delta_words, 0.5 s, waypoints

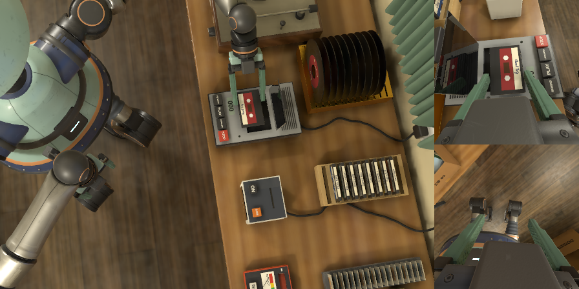R -286 1162 133, 0 100 0, -59 0 -81, 80. L 86 1250 365, 11 75 -65, -99 0 -16, 63. Camera 1331, 0 98 19, 100 0 0

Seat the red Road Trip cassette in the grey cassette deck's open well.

R right 0 L right 12 down 4 near 7 tipaway 0 close 10
